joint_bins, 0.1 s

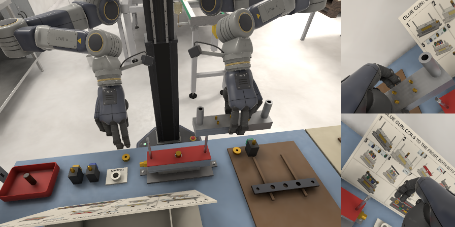R joints 45 89 -88 107 56 -74 66, 525 -146 1050, 2 1 -100, 100 -1 2, 60, tips 15 9 124, 24 84 125, 6 84 125, -10 40 66, -22 39 60. L joints 41 100 -92 100 65 -68 66, 552 141 1077, 2 0 -100, -100 0 -2, 39, tips 14 -19 124, 24 -73 125, 6 -74 125, -11 -43 56, -22 -42 51. Torso joints 630. Base. Camera 920 -44 1483, -72 5 -69, 11 99 -4

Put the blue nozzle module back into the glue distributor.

141 122 122 129 124 137 120 158 128 128 128 128 128 128 128 128 128 128 128 128 128 128 128 116 128 127 127 126 123 138 64 128 128 128 128 128 128 128 128 128 128 128 128 128 128 128 129 128 128 128
